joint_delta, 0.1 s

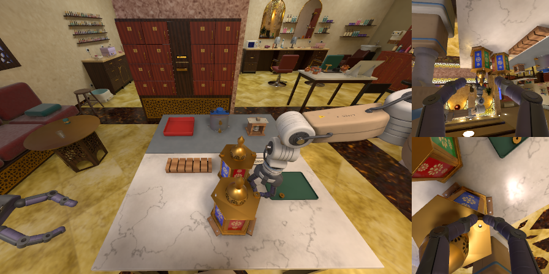R joints 101 39 -115 114 -67 0 -59, 354 -263 193, 2 4 -100, -75 -66 -4, 7, tips 0 -12 143, 0 11 144. L joints 69 91 -74 110 -54 46 -51, 304 325 320, 9 -81 -57, 99 11 0, 49, tips 0 33 146, 0 -32 147. Torso joints 621. Base. Camera 104 -16 702, 77 -12 -63, -15 -99 0

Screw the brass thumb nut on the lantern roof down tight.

R499498503509502502511493t500513494i500478488 L500501500500500501499501t500500500i500499500 B500500500
